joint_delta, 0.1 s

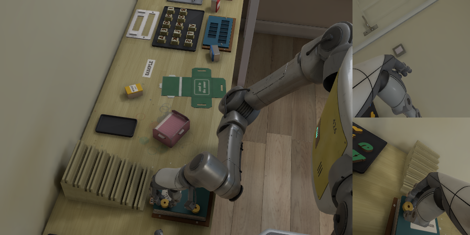R joints 36 14 -71 113 1 -111 95, 490 30 53, 0 1 -100, 96 -27 0, 16, tips 16 34 134, 26 67 136, 8 65 136, -11 47 60. L joints 2 94 -47 139 -59 -66 -138, 486 332 371, 79 -60 12, -61 -80 -2, 104, tips 9 10 133, 25 -112 135, 6 -113 135, -11 -113 131. Torso joints 773. Base. Camera 360 665 1176, 10 -64 -76, -98 -17 1

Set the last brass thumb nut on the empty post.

R501498498498499499500485t498504499i499495499m500498499r500499501 L500501500500499500501500 B500500500
